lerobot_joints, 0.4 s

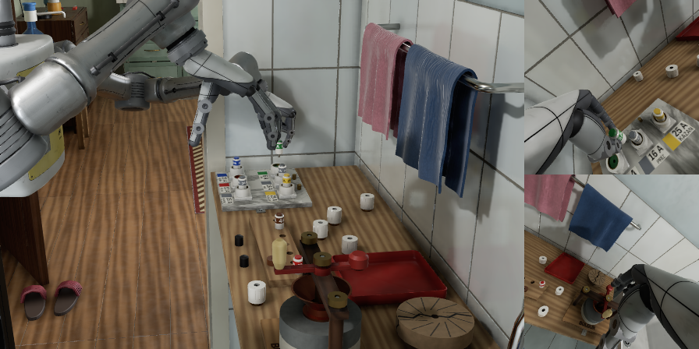R joints 68 82 -31 114 -99 92 -133, 536 -289 1169, 0 0 -100, 100 0 0, 104, tips 9 -10 133, 25 112 135, 7 113 135, -11 113 131. L joints 14 66 -9 113 52 -72 32, 601 487 913, 0 -1 -100, -100 -2 0, 8, tips 16 -32 134, 17 -64 135, 7 -49 68, -11 -47 60. Torso joints 687. Base. Camera 625 -1321 1492, -4 94 -35, 100 4 0
{"right_j1.pos": 68.4, "right_j2.pos": 81.5, "right_j3.pos": -31.3, "right_j4.pos": 113.8, "right_j5.pos": -98.6, "right_j6.pos": 91.8, "right_j7.pos": -132.9, "right_grip.pos": 100, "right_thumb_x.pos": 8.8, "right_thumb_y.pos": -9.9, "right_thumb_z.pos": 133.1, "right_index_x.pos": 24.9, "right_index_y.pos": 112.2, "right_index_z.pos": 134.9, "right_middle_x.pos": 6.5, "right_middle_y.pos": 112.7, "right_middle_z.pos": 135.3, "right_ring_x.pos": -11.4, "right_ring_y.pos": 113.1, "right_ring_z.pos": 131.3, "left_j1.pos": 14.2, "left_j2.pos": 65.9, "left_j3.pos": -8.9, "left_j4.pos": 113.4, "left_j5.pos": 52.0, "left_j6.pos": -71.7, "left_j7.pos": 31.7, "left_grip.pos": 7, "left_thumb_x.pos": 15.6, "left_thumb_y.pos": -32.4, "left_thumb_z.pos": 133.7, "left_index_x.pos": 16.9, "left_index_y.pos": -63.9, "left_index_z.pos": 135.1, "left_middle_x.pos": 7.3, "left_middle_y.pos": -48.7, "left_middle_z.pos": 67.9, "left_ring_x.pos": -10.8, "left_ring_y.pos": -47.0, "left_ring_z.pos": 60.2, "t1.pos": 687.0, "forward.pos": 0.0, "left.pos": 0.0, "turn_left.pos": 0.0}

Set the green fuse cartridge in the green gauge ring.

{"right_j1.pos": 68.4, "right_j2.pos": 81.5, "right_j3.pos": -31.4, "right_j4.pos": 113.8, "right_j5.pos": -98.7, "right_j6.pos": 91.8, "right_j7.pos": -133.0, "right_grip.pos": 100, "right_thumb_x.pos": 8.8, "right_thumb_y.pos": -9.9, "right_thumb_z.pos": 133.1, "right_index_x.pos": 24.9, "right_index_y.pos": 112.2, "right_index_z.pos": 134.9, "right_middle_x.pos": 6.5, "right_middle_y.pos": 112.7, "right_middle_z.pos": 135.4, "right_ring_x.pos": -11.4, "right_ring_y.pos": 113.1, "right_ring_z.pos": 131.4, "left_j1.pos": 10.3, "left_j2.pos": 65.8, "left_j3.pos": -7.1, "left_j4.pos": 107.0, "left_j5.pos": 50.2, "left_j6.pos": -67.5, "left_j7.pos": 30.3, "left_grip.pos": 0, "left_thumb_x.pos": 17.3, "left_thumb_y.pos": -50.9, "left_thumb_z.pos": 128.1, "left_index_x.pos": 19.8, "left_index_y.pos": -45.7, "left_index_z.pos": 128.3, "left_middle_x.pos": 7.3, "left_middle_y.pos": -48.7, "left_middle_z.pos": 67.7, "left_ring_x.pos": -10.8, "left_ring_y.pos": -47.1, "left_ring_z.pos": 60.2, "t1.pos": 687.0, "forward.pos": 0.0, "left.pos": -0.1, "turn_left.pos": 0.0}
